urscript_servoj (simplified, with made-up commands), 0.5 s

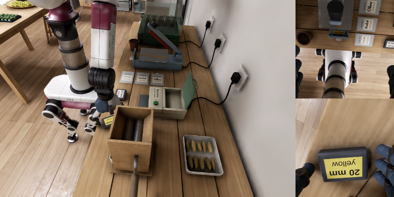R joints 108 13 -32 102 -103 28 52, 390 -489 823, 0 0 -100, 86 51 0, 92, tips 0 -55 145, 23 55 146, 0 54 146, -23 54 146. L joints 127 7 72 87 127 81 -18, 458 -40 1192, 0 0 -100, 0 -100 0, 126, tips 0 76 145, 23 -74 147, 0 -74 147, -23 -74 147. Torso joints 275. Camera 554 -898 1391, -2 70 -72, 100 7 4
right: servoj([1.8906, 0.2259, -0.5594, 1.7784, -1.8064, 0.4828, 0.9151])
right: rq_move(69)
right: set_thumb([0.000, -0.055, 0.145])
right: set_index([0.023, 0.055, 0.146])
right: set_middle([0.000, 0.054, 0.146])
right: set_ring([-0.023, 0.054, 0.146])
left: servoj([2.2240, 0.1181, 1.2561, 1.5254, 2.2217, 1.4148, -0.3194])
left: rq_move(0)
left: set_thumb([0.000, 0.076, 0.145])
left: set_index([0.023, -0.074, 0.147])
left: set_middle([0.000, -0.074, 0.147])
left: set_ring([-0.023, -0.074, 0.147])
set_torso([0.275])

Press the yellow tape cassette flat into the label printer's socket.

right: servoj([1.8919, 0.2263, -0.5591, 1.7797, -1.8048, 0.4816, 0.9125])
right: rq_move(125)
right: set_thumb([0.000, -0.044, 0.145])
right: set_index([0.023, 0.038, 0.146])
right: set_middle([0.000, 0.037, 0.146])
right: set_ring([-0.023, 0.037, 0.146])
